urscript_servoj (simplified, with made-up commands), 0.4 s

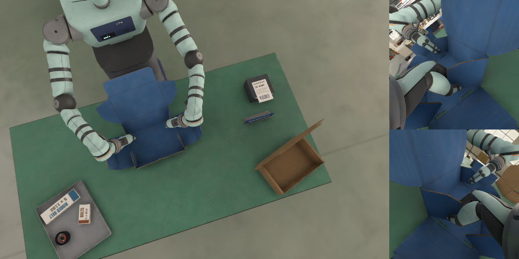R joints 71 33 -37 55 131 -111 -25, 574 -129 52, -22 -1 -97, -4 100 0, 0, tips 13 33 104, 18 42 106, 4 44 106. L joints 71 28 -35 53 127 -111 -23, 575 100 49, -22 1 -97, 5 100 0, 0, tips 13 -35 104, 17 -45 105, 4 -46 106. Torso joints 193. Base. Camera 931 77 1259, -23 9 -97, 37 93 0
right: servoj([1.2344, 0.5762, -0.6442, 0.9546, 2.2852, -1.9439, -0.4288])
right: rq_move(255)
right: set_thumb([0.013, 0.033, 0.104])
right: set_index([0.018, 0.042, 0.106])
right: set_middle([0.004, 0.044, 0.106])
left: servoj([1.2454, 0.4945, -0.6048, 0.9229, 2.2147, -1.9435, -0.4067])
left: rq_move(255)
left: set_thumb([0.013, -0.035, 0.104])
left: set_index([0.017, -0.045, 0.105])
left: set_middle([0.004, -0.046, 0.106])
set_torso([0.193])
set_base([0.000, 0.000, 0.0000])

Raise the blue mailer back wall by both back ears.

right: servoj([1.1788, 0.6107, -0.6435, 1.0684, 2.2721, -1.9155, -0.3961])
right: rq_move(254)
right: set_thumb([0.015, 0.053, 0.095])
right: set_index([0.016, 0.028, 0.099])
right: set_middle([0.004, 0.035, 0.101])
left: servoj([1.1910, 0.5314, -0.6079, 1.0473, 2.2077, -1.9216, -0.3614])
left: set_thumb([0.014, -0.053, 0.096])
left: set_index([0.016, -0.032, 0.099])
left: set_middle([0.004, -0.036, 0.100])
set_base([0.013, 0.000, 0.0000])
